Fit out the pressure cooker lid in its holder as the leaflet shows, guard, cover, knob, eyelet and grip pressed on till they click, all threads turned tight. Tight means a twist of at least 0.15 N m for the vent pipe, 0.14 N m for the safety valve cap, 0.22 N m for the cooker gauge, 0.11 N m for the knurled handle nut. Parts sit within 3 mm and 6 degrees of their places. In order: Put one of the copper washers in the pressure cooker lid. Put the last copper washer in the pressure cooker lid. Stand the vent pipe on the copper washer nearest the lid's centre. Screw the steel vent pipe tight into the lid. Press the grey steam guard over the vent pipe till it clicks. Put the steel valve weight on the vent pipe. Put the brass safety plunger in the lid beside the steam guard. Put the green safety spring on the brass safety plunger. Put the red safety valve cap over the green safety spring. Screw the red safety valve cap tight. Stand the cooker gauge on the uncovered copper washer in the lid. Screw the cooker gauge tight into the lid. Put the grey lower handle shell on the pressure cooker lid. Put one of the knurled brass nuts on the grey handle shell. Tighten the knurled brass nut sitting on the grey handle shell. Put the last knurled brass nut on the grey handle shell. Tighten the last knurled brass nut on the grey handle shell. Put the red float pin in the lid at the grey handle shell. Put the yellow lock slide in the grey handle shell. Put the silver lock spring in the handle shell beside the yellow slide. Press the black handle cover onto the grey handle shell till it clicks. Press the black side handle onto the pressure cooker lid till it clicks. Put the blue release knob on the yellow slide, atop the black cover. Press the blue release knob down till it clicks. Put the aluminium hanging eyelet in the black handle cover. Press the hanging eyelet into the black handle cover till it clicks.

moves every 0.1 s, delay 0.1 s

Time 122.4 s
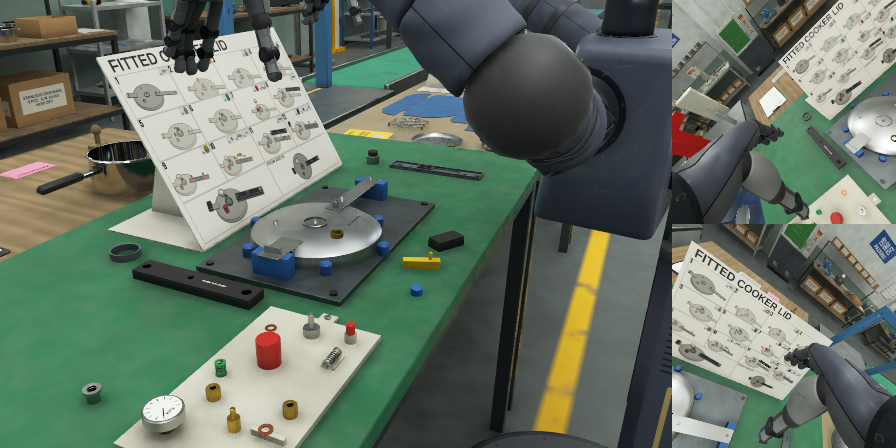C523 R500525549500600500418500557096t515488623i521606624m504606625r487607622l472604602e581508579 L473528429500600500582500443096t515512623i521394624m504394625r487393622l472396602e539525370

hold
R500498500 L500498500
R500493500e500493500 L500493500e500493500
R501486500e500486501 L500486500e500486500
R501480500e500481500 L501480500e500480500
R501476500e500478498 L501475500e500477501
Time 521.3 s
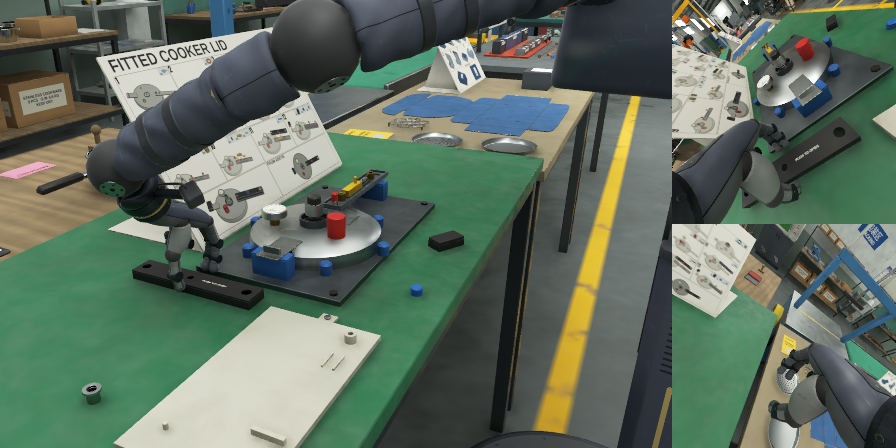C523 R595537627500600500418500557040t515519624i524575625m506574625r490540566l479539560e693497594 L448609457500600500455500411055t515488624i524419625m507418626r490460566l479461559e497521415

L500503500
hold
hold
Lt500494500i500505500m500505500
hold
Li500505500m500505500
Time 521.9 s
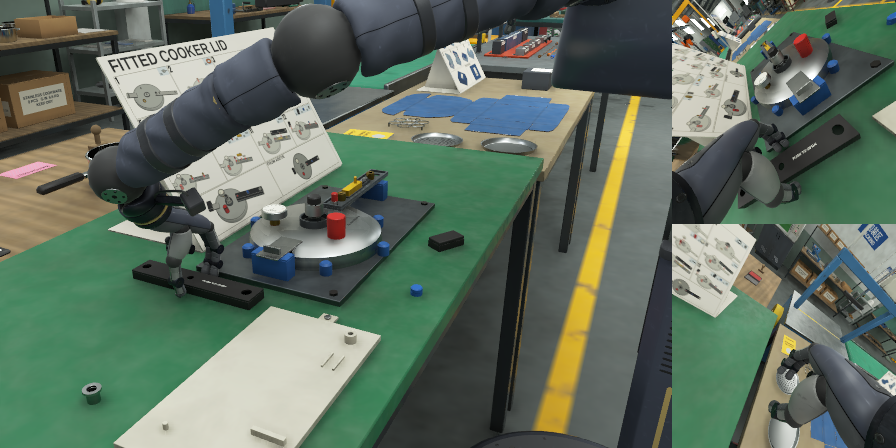C523 R595537627500600500418500557040t515519624i524575625m506574625r490540566l479539560e693497594 L448611457500600500455500411052t515487624i523420625m507420625r490460566l479461559e497522416

Lt500496500i500505500m500505500
Li500505500m500505500
Lt500497500i500505500m500505500
Lt500497500i500505500m500505500
Lt500501500i501500500m500501500
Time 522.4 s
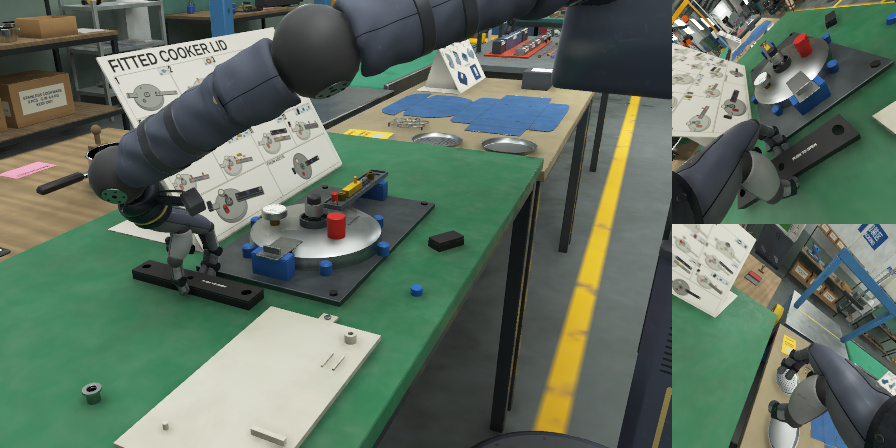C523 R595537627500600500418500557040t515519624i524575625m506574625r490540566l479539560e693497594 L448611457500600500455500411038t515481624i524428625m507428626r490460566l479461559e497522416

Lt501488498i500505499m500505498r500500499l500500499
Lt502474494i499511497m499511496r500500497l500500498
Lt503464488i498517495m499516493l501500497
Lt503466489r500500497
Lt503466488i498518495m499518493r500500497l501499497
hold
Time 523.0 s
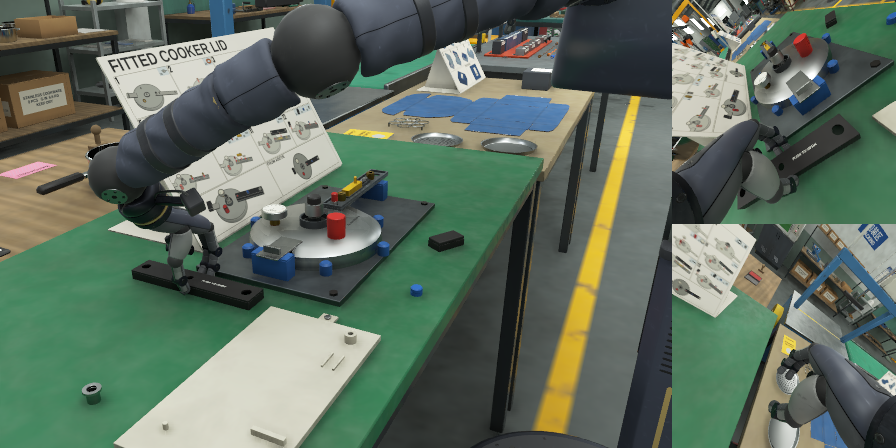C523 R595537627500600500418500557040t515519624i524575625m506574625r490540566l479539560e693497594 L448611457500600500455500411034t515478624i524429625m506429625r490460563l479461557e497522416

Lr500500497l500500498
Lr500499497l500500498
hold
L500495500
L500484500r500499498l500499498
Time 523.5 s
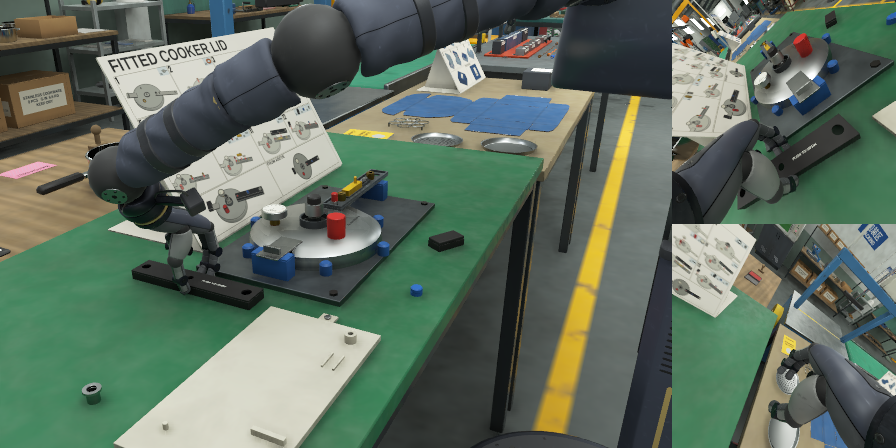C523 R595537627500600500418500557040t515519624i524575625m506574625r490540566l479539560e693497594 L448611457500600500455500411034t515478624i524430625m506429625r490459558l479460553e497522416

L500471500
L500459499
L501452500r500499499l500499499
L503450503500498500500
L509457510500494499500
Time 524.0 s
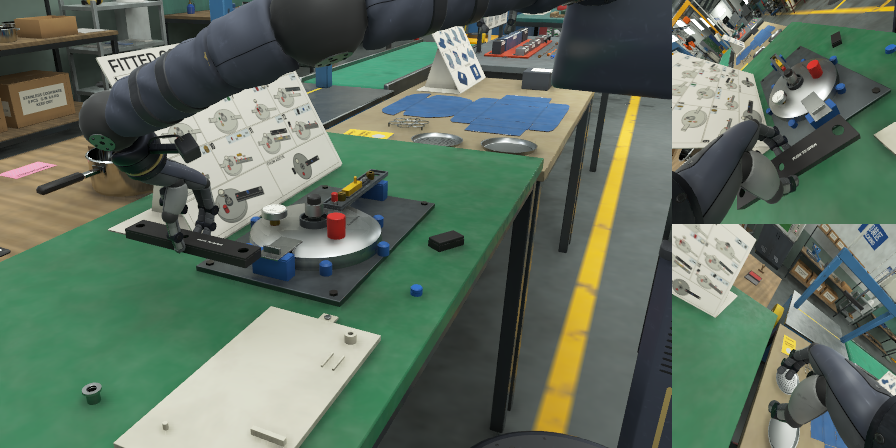C523 R595537627500600500418500557040t515519624i524575625m506574625r490540566l479539560e693497594 L448591457499600500456500410034t515478624i524430625m506430625r490458556l478459551e498513407

L519469522500487499500
L527483532500481500500
L532494536501477500500e510489481
Re500499499 L534501537501477500500
L533503537500477500500
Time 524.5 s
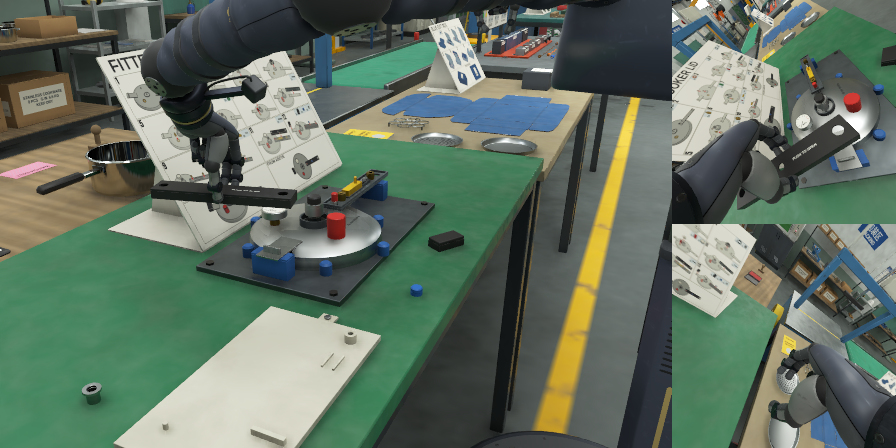C523 R595537627500600500418500557040t515519624i524575625m506574625r490540566l479539560e693498594 L461580472499600499486499401034t515478624i524430625m506430625r490458556l478458551e504504395

L531503536500478499500
L528503532501481499500
L526502528501483500500
L525502527501483500500e494504511
L525502528501483500500e494513512
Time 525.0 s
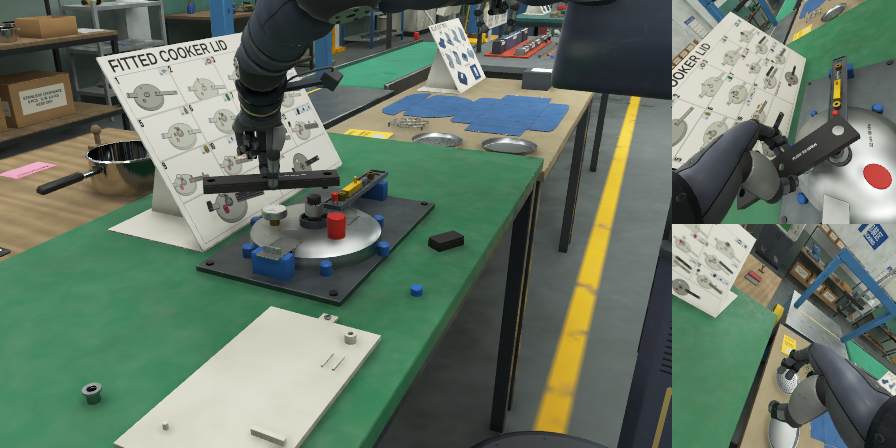C523 R595537627500600500418500557040t515519624i524575625m506574625r490540566l479539560e693497594 L476581490500600499523499403034t515478624i524430625m506430625r490458556l478458551e503502396

L525502528500482500500e493520516
L527502532500480500500
L530503536500477500500
L532503538500476500500
L533502539501476500500
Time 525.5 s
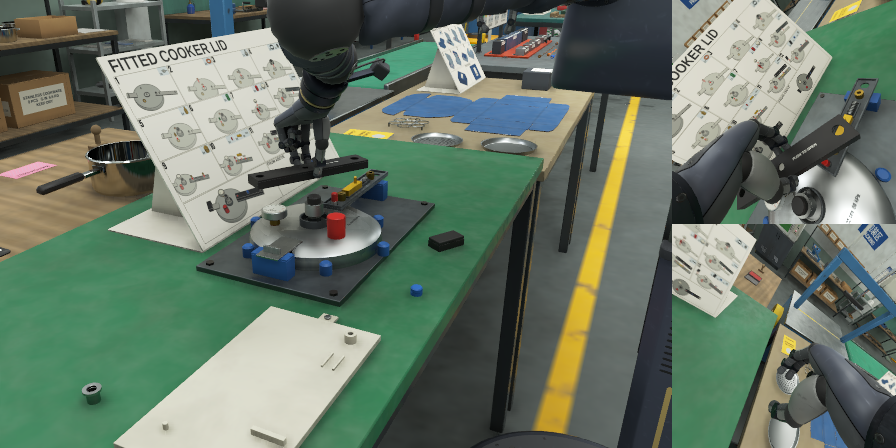C523 R595537627500600500418500557040t515519624i524575625m506574625r490540566l479539560e693497594 L492583508500600499558499418034t515478624i524430625m506430625r490458556l478458551e498511408

L533502538501476500500
L532503537500477500500e496523565
L528506532499480501500
L523509526499484501500
L515513517500490500500
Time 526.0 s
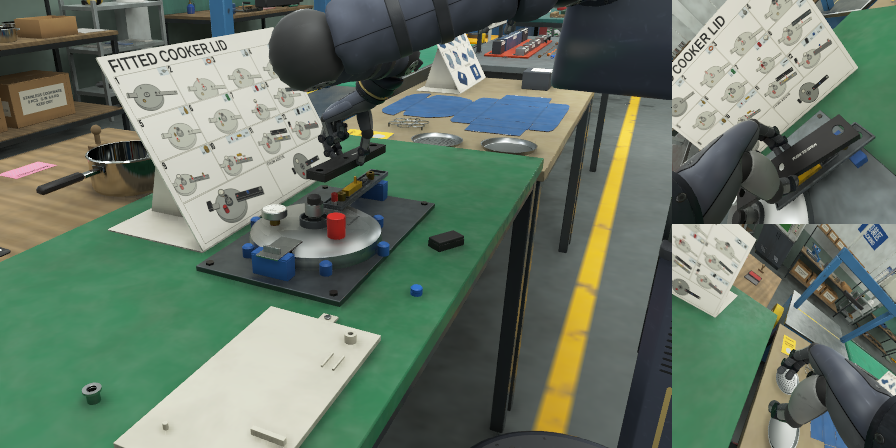C523 R595537627500600500418500557040t515519624i524575625m506574625r490540566l479539560e693497594 L508585528500600500586500449034t515478624i524430625m506430625r490458556l478458551e494525440

L507514507500495500500t503466488i497519495m500517494
L502510501
hold
hold
hold
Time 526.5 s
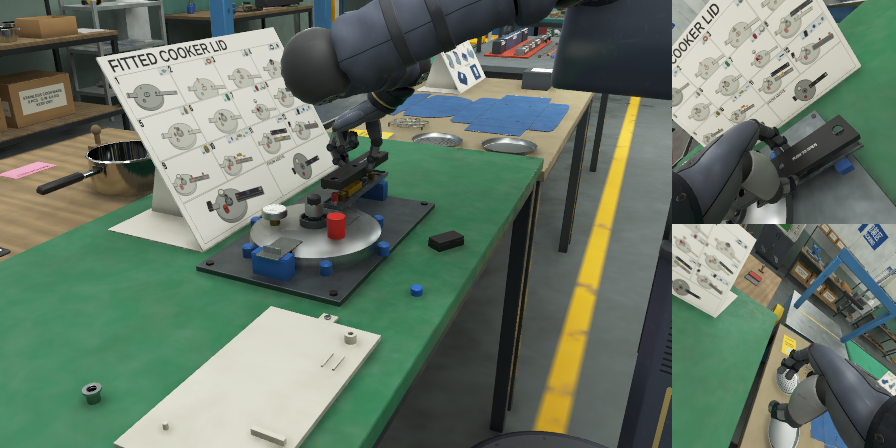C523 R595537627500600500418500557040t515519624i524575625m506574625r490540566l479539560e693497594 L511590532500600500589500455034t515478624i523430625m506429625r490458556l478458551e496531449

hold
L500500500
hold
hold
L501502500
L501507500
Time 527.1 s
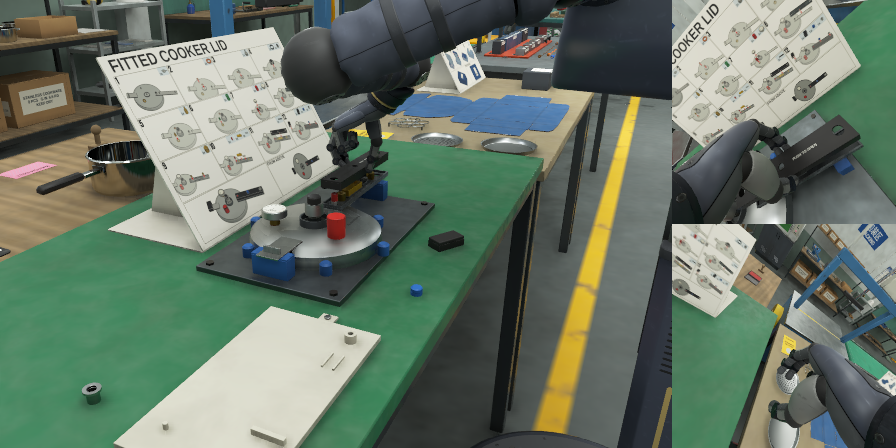C523 R595537627500600500418500557040t515519624i524575625m506574625r490540566l479539560e693497594 L511590532500600500589500455034t515478624i523430625m506429625r490458556l478458551e496531449

L500509500
L500508500
L500506500
hold
hold
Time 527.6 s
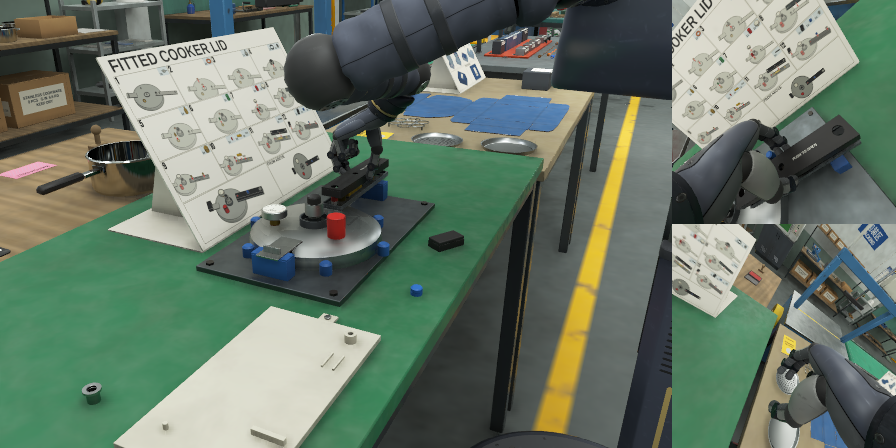C523 R595537627500600500418500557040t515519624i524575625m506574625r490540566l479539560e693497594 L511594532500600500589500455034t515478624i523430625m506429625r490458556l478458551e497533449

hold
L500501500
L500503500
L500504499e499498501
L500503499
hold
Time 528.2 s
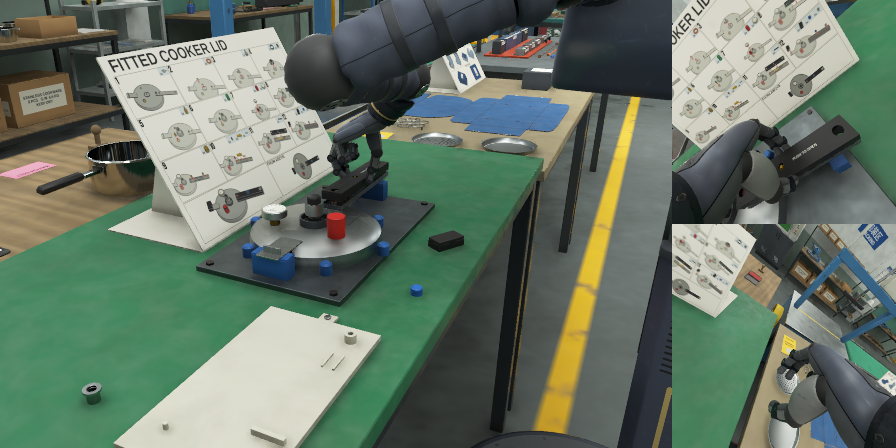C523 R595537627500600500418500557040t515519624i524575625m506574625r490540566l479539560e693497594 L511595532500600500589500455034t515478624i523430625m506429625r490458556l478458551e497533449

L500500500
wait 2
L500503500
L500506500
L500506500
L500508500
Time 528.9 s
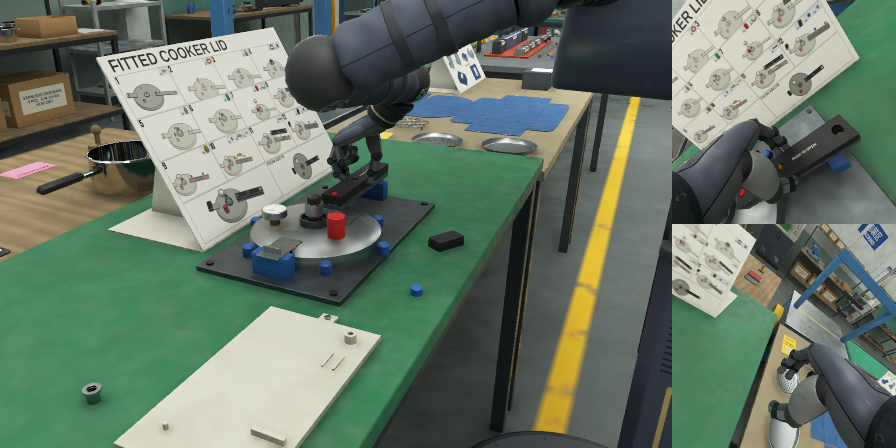C523 R595537627500600500418499557040t515519624i524575625m506574625r490540566l479539560e693497594 L511597532500600500589500455034t515478624i523430625m506430625r490458556l478458551e497534449

L500511500
L500513499
L500516499
L500518499
hold
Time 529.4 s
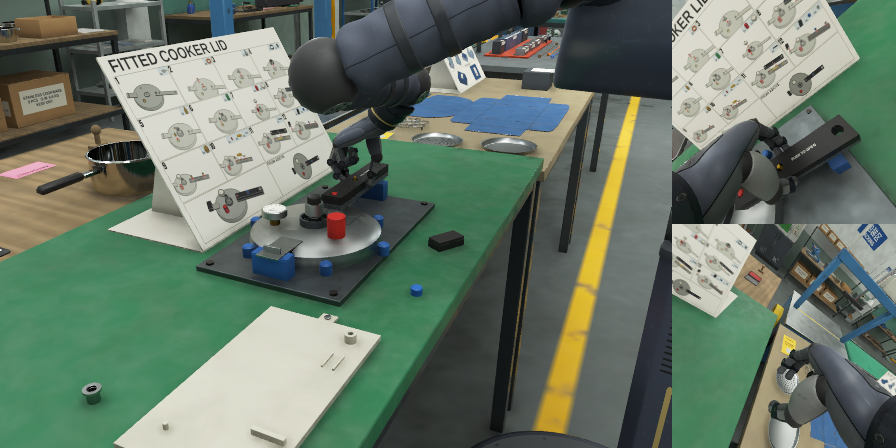C523 R596537626499600500418499557040t515519624i524575625m506574625r490540566l479539560e693497594 L511597532499600501589502455034t514479624i523431625m506430624r490458556l478458551e498534449

hold
hold
L501512499
L501507499
L501504499
L501502499t503473493i499513497m500513496
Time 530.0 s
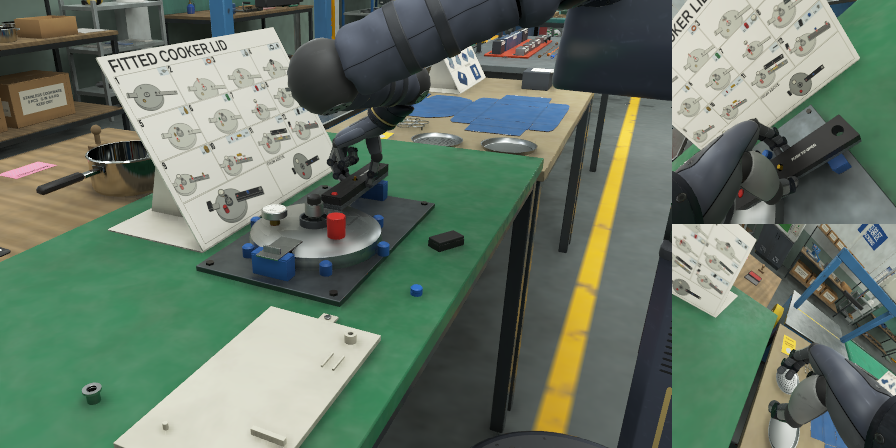C523 R595537627500600500418499557040t515519624i524575625m506574625r490540566l479539560e693497594 L511597532499600501589501455034t514479624i523431625m506431624r490458556l478458551e498535449

L501502499t501490498i500504499m500505499
Lt500501500i500499500m500499500
Lt500502500i500498500m500498500
L501502500t500503500i499497500m500497500
Lt500504500i500496500m500496500
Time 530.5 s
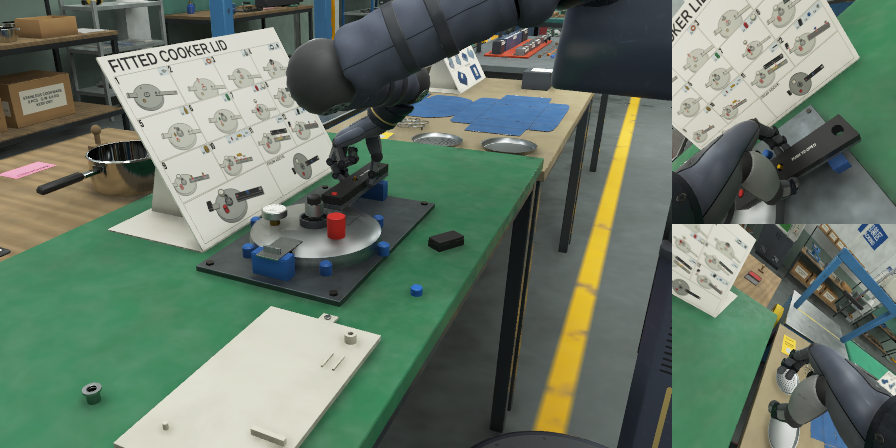C523 R595537627500600500418500557040t515519624i524575625m506574625r490540566l479539560e693497594 L511597532499600500589501455039t514482624i523428625m506428625r490458556l478458551e498535449

Lt500505500i500493500m500493500r500500503l500501504
Lt501503500i501495500m500495500r500501504l500501503
Lt501501500r500502507l501502506
Lr500501504l500500503
Lr500500504l500500503
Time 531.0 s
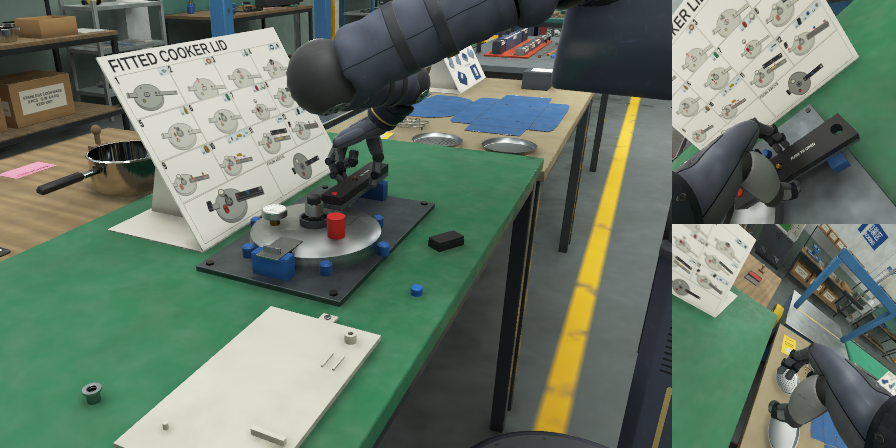C523 R595537627500600500418500557040t515519624i524575625m506574625r490540566l479539560e693497594 L511598532500600500589500455049t515486624i523422625m506422625r490459562l478460556e498535449

Lr500500502l500500502
Lt500499500r500501503
Lr500500502
Lr500500502l501500501
L500498499
L500488499
L501477499500503500500l500501501e494486498
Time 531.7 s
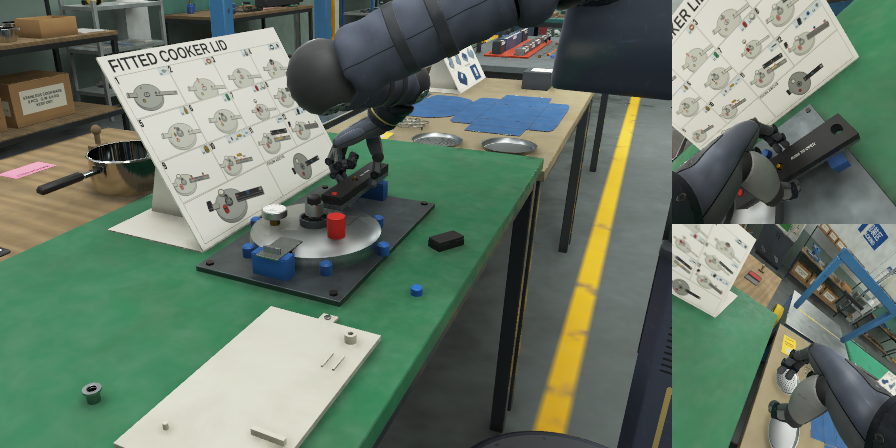C523 R595537627500600500418500557040t515519624i524575625m506574625r490540566l479539560e693497594 L511597532500600500589500455049t515485624i524422625m506422625r490459566l479460559e498535449

L504474496500513500500t500493500i500503500m500503500r500500499l500501500e491480489
L508477491500522500500t500498500i500502500m500502500e490479478
L510489488500528500500t501492500i500504500m500504500l500500499e492482472
L511500488500531500500t500501500i500501500m500500501l500500501e494485470
L511504488500532499500r500500501l500500501e496486471
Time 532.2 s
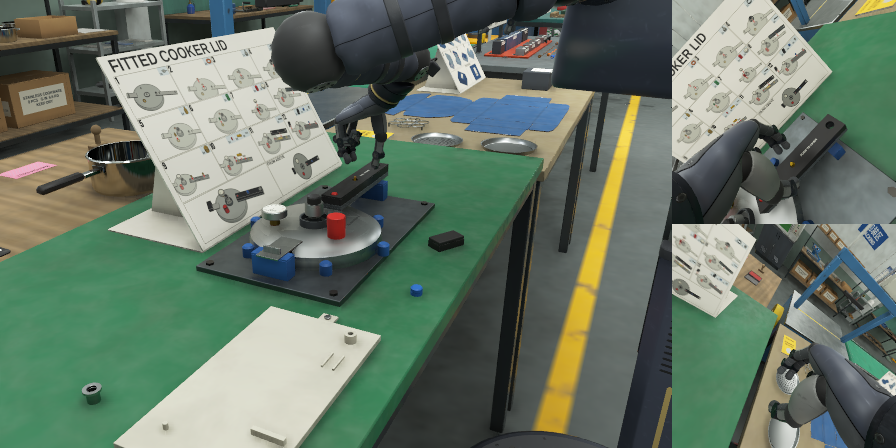C523 R595537627500600500418500557040t515519624i524575625m506574625r490540566l479539560e693497594 L514587529499600500572501430042t515481624i524424625m506424625r490460566l479461559e494525441

L511504488500533499500i500499500m500499500e497484473
L511505488500533500500e498484477
L511505488501532500500e498482483
L511505488500532499500
L511505487500532499500
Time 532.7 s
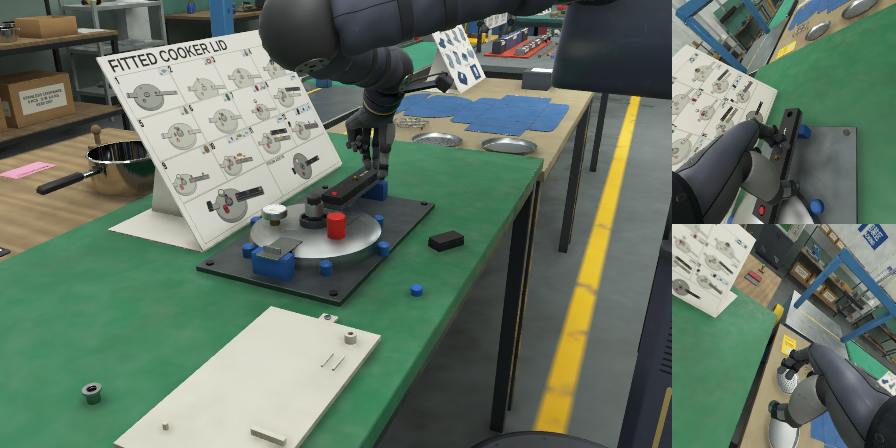C523 R595537627500600500418500557040t515519624i524575625m506574625r490540566l479539560e693497594 L520589523499600500523500403043t515482624i524424625m506424625r490460566l479461560e492517428

L511505488500532499500
L511505489500531499500
L509504490500527500500e494462526
Re500500499 L507503491500523500500e497467526
Re499500500 L506503492499522500500e499488513
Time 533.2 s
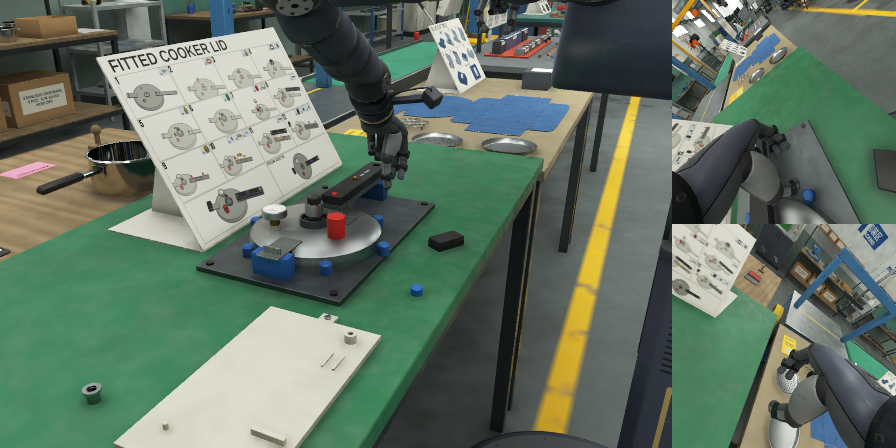C523 R595537627500600500418500557040t515519624i524575625m506574625r490540566l479539560e693497594 L527592516500600501460501408043t515482624i524424625m506424625r490460566l479461560e490500433

L507504492499524501500e500515495
L510504489500527500500e501525491
L510504487500530499500e501521496
L511504488500532499500e501517506
L512505489500532500500e500511510
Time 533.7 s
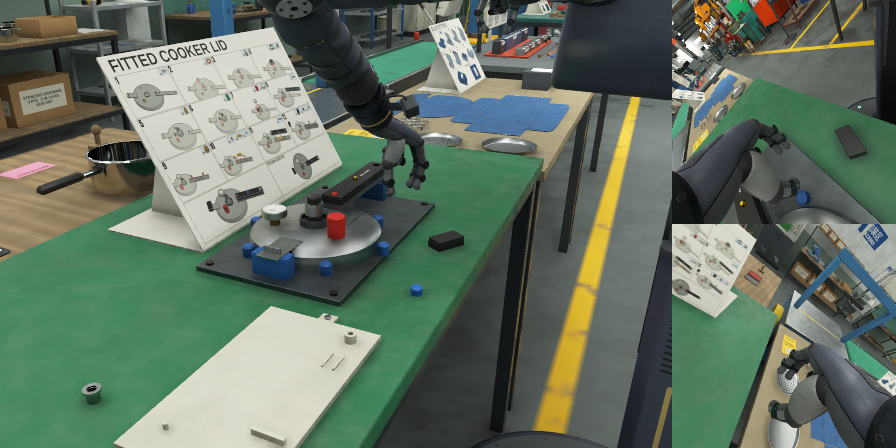C523 R595537627500600500418500557040t515519624i524575625m506574625r490540566l479539560e693497594 L532593510500600500422500438043t515482624i524424625m506424625r490460566l479461560e490504434

L512505489500532500500e500508515
L511505489500532500500
L510505488500532500500
L511505487500532500500
L511504488500532501500e502502526
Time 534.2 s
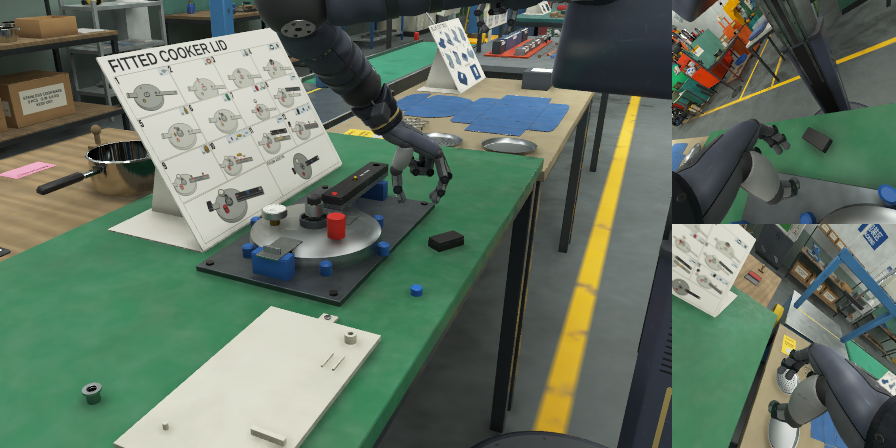C523 R595537627500600500418500557040t515519624i524575625m506574625r490540566l479539560e693497594 L538596504500600500400500495043t515482624i524424625m506424625r490460566l479461560e490510442

L512504489500532501500e503499530
L512504489500532500500e504501528
L511505488499532500500e505503527
L511505487499531500500e506503527
L510504488500528500500e506501524
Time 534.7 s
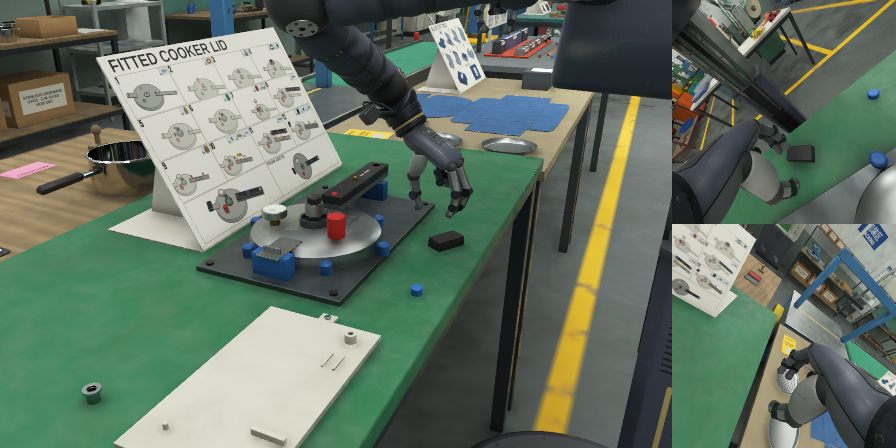C523 R595537627500600500418500557040t515519624i524575625m506574625r490540566l479539560e693497594 L545599498500600501416500555043t515482624i524424625m506424625r490460566l479461560e492511456

L508504491500525500500e506500522
L506506493500519501500
L505508495500512501500
L503506498500506500500
hold
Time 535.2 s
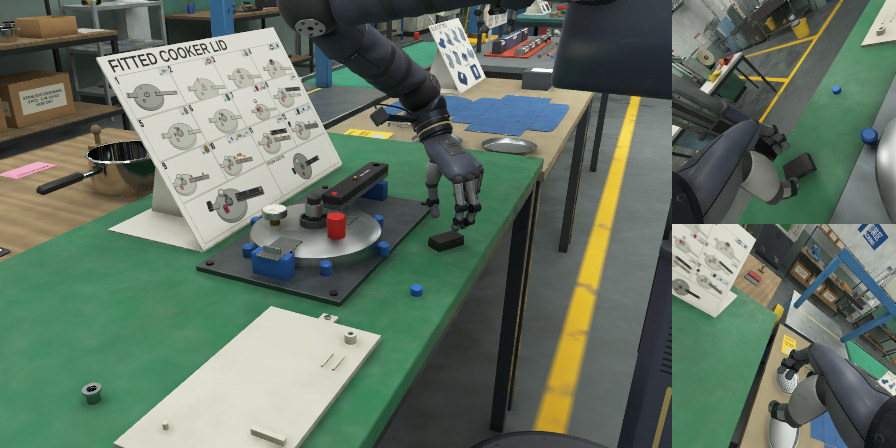C523 R595537627500600500418500557040t515519624i524575625m506574625r490540566l479539560e693497594 L549602493500600501446499584043t515482624i524424625m506424625r490460566l479461560e494512467

hold
L500500499
hold
L500505500
L500511500500501500500
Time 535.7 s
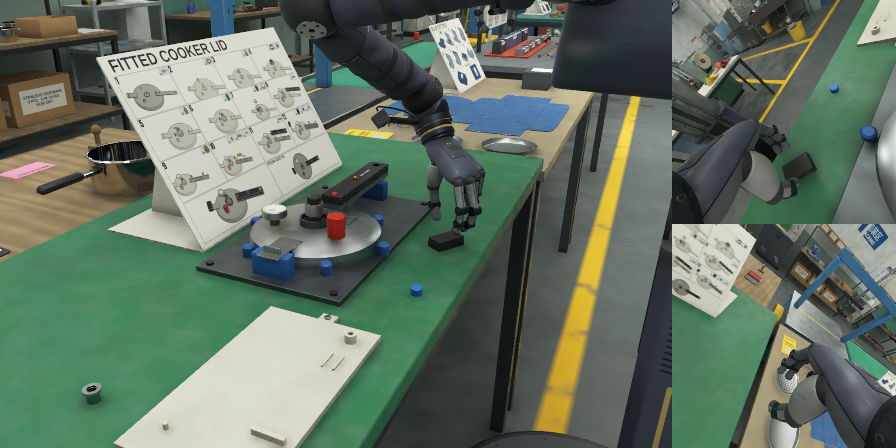C523 R595537627500600500418500557040t515519624i524575625m506574625r490540566l479539560e693497594 L549603493500600501447499585043t515482624i524424625m506424625r490460566l479461560e495513467

L500514499
L500514499
L500511500
L501508500
L500505500500500500500
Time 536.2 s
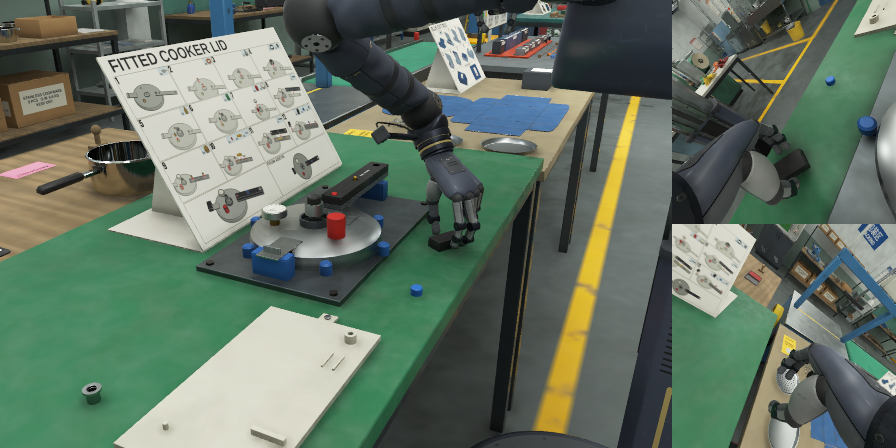C523 R595537627500600500418500557040t515519624i524575625m506574625r490540566l479539560e693497594 L549610493500600500448500585043t515482624i524424625m506424625r490460566l479461560e496517468

L500502500
hold
Lt500499500i500501500m500502500
Lt500495500i500505500m500505500
hold
Lt500496500i500505500m500505500
Lt500497500i500505500m500505500
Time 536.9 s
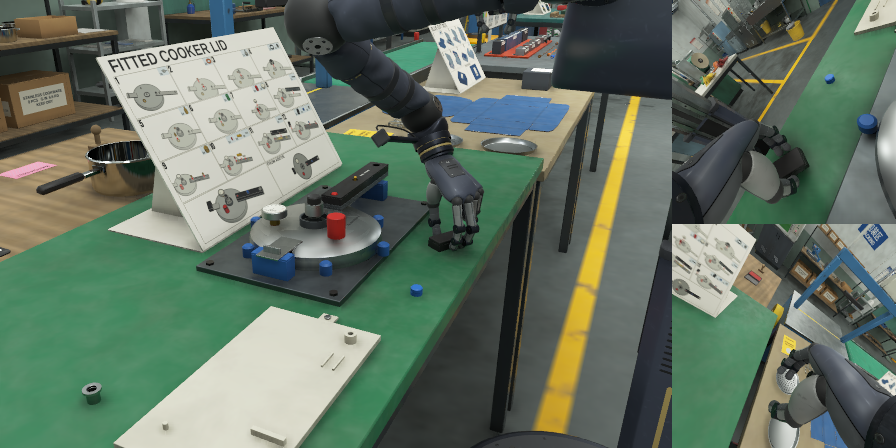C523 R595537627500600500418500557040t515519624i524575625m506574625r490540566l479539560e693497594 L549611493500600500448500585036t515479624i524428625m506428625r490460566l479461560e496518468

Lt500497500m500505500
Lt500497500i500505500m500505500
Lt500496500i500505500m500505500
Lt500501500i500502500m500500499
Lt501490498i499503499m500504498r500500499l500500499
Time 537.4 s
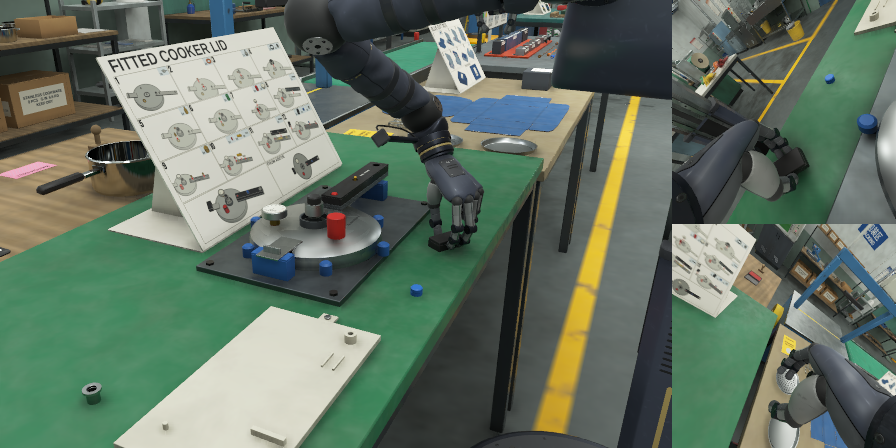C523 R595537627500600500418500557040t515519624i524575625m506574625r490540566l479539560e693497594 L549610493500600500448500585027t515476624i524434626m506434626r490460566l479461560e496518468

Lt502476493i499509497m499510496r500500497l501500497
Lt504465487i498515495m499516494
Li498516494m499516493r500500497l501499497
Lt503467487i498518494m499518493r500500497l501500497
hold
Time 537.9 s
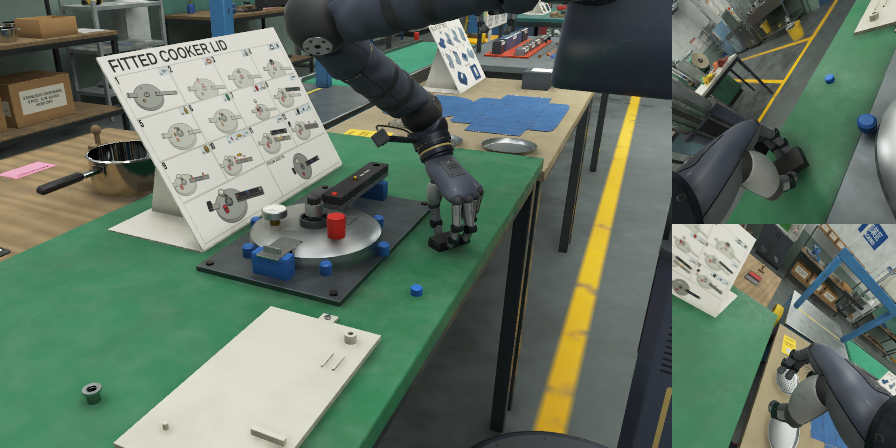C523 R595537627500600500418500557040t515519624i524575625m506574625r490540566l479539560e693497594 L549611493500600500448500585024t516473624i523434625m506435625r491460563l479461557e496518468

L500500500r499500497l500500498
hold
Lt503466486r500500497l500500498
L497494498500497500500
L493485495500494500500r500499497l500499498
L485482487500486500500e487482470
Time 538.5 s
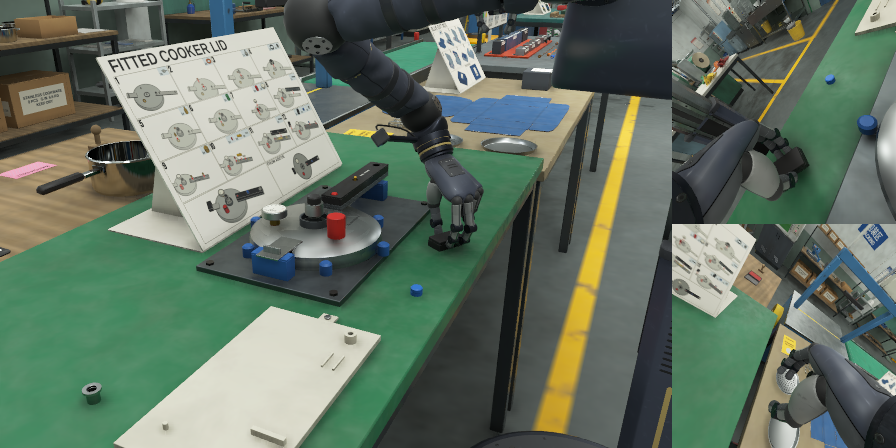C523 R595537627500600500418500557040t515519624i524575625m506574625r490540566l479539560e693497594 L549610492500600500446500584024t515474624i524435625m505435625r490460559l479461553e496518467

L476485479500477500500e485482452
L470489475500471500500e487484439
L468491474500470500500m500517492r500498499l500499499
L468491474500470500500
L468492474500470500500e507496428
